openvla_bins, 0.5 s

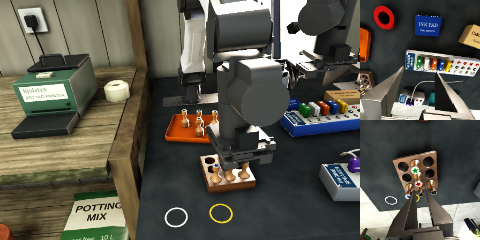R 94 82 466, 10 91 41, 99 -14 8, 23. L 313 -89 593, 9 85 53, 100 -10 -2, 75. Camera 369, -7 -86 -51

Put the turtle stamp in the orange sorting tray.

128 128 128 128 128 128 9 128 128 128 128 128 128 255
